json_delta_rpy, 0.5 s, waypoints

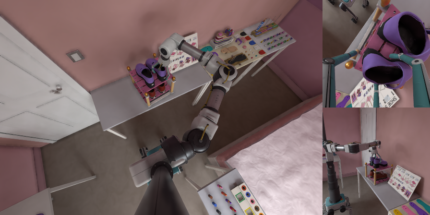R 603 -311 311, 19 5 -98, 97 15 19, 108, tips 0 -74 199, 46 27 200, -47 27 199. Base. Camera 35 -35 1161, 32 -15 -93, -44 -90 0

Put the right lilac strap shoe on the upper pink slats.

{"arm": {"position": {"x": -18.7, "y": -2.4, "z": 60.8}, "rotation": {"roll": 0.0, "pitch": 0.1, "yaw": 0.0}, "thumb": {"thumb_x": 0.0, "thumb_y": -0.2, "thumb_z": -0.7}, "index": {"index_x": -0.1, "index_y": -0.1, "index_z": 0.0}, "middle": {"middle_x": -0.1, "middle_y": 0.0, "middle_z": 0.0}}, "base": {"forward": 0.1, "left": -0.1, "turn_left": 0.0}}
